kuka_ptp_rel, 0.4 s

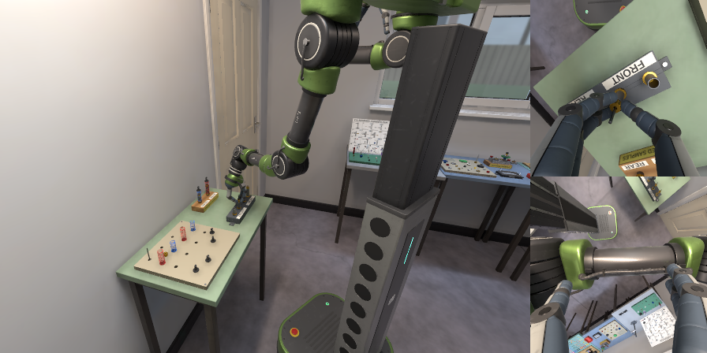R joints 3 81 130 2 110 -1, 249 -232 1642, 0 0 -100, 100 0 0, 126, tips 0 -75 146, 12 74 147, -12 74 147. L joints -5 11 72 -31 -85 -85, 529 214 905, -1 -15 -99, 7 99 -15, 4, tips 0 11 145, 12 -10 146, -12 -11 147. Torso joints 833. Base. Camera -365 775 1537, 70 -57 -43, -63 -78 2

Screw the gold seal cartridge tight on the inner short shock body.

R: PTP_REL {A1 0.02, A2 -0.03, A3 -0.03, A4 0.01, A5 0.05, A6 -0.01}
L: PTP_REL {A1 1.95, A2 -3.68, A3 4.55, A4 13.52, A5 21.86, A6 -49.41}
L: GRIP(0.0)
